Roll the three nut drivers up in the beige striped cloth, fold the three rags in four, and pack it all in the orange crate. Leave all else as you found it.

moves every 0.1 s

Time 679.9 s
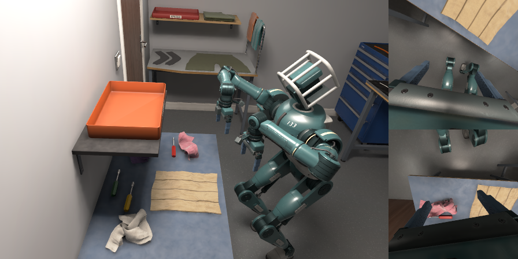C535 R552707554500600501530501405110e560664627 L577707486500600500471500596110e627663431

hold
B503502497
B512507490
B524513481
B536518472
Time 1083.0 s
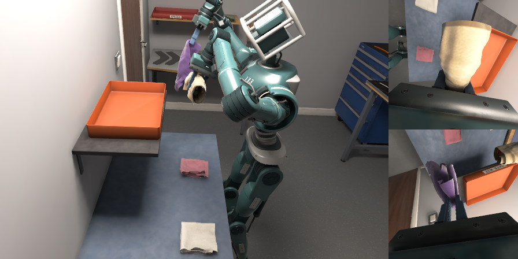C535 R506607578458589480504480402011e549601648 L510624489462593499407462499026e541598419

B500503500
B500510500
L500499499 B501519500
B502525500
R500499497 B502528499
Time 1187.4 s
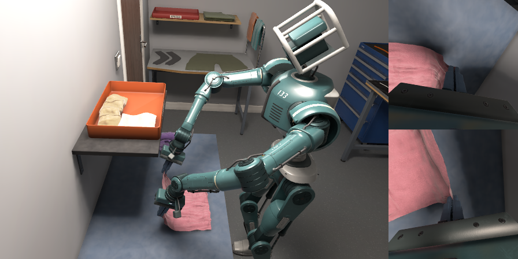C535 R481739497462592488407463503002e535644554 L481738436462592510407463495002e553644396

R507497500e500498507 L507497500
R514494500e499497511 L514494500
R517492500e499495512 L517492500
R517493500e499493509 L518493501
R518496500500500499500 L518496501
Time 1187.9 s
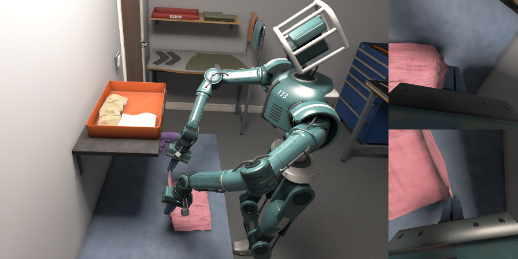C535 R489736497462592488407462503002e535642559 L489735436462592509407462495002e557641391

R518498501 L518498500
R519499501 L518499500
R519499500 L519498501
R519499500 L519499501
R518500501 L519500501
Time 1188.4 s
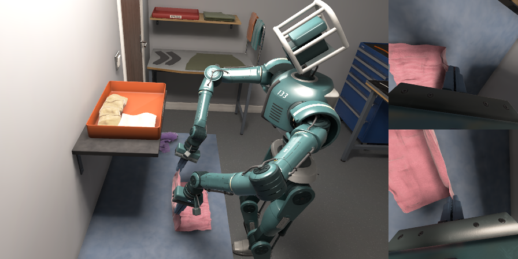C535 R499735497463592488407463503002e535640562 L500734436462592509407462495002e562640386

R518502501 L518502500
R518505500 L517504500
R518507500 L518506501
R517507500e500501498 L518506501
R518506501e500502498 L518506501
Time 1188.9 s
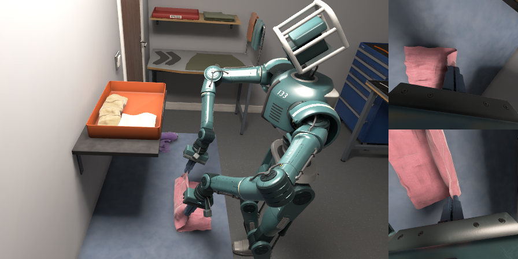C535 R509738498463592488407463503002e535640563 L510736436462592509407462495002e567642382

R517506500 L517507500
R516509500500500501500 L516509500
R515511500500500502500 L515511500500500501500
R514512500500500502500 L515512500500500502500e505507498
R514512500500500502500 L514512500500500503500
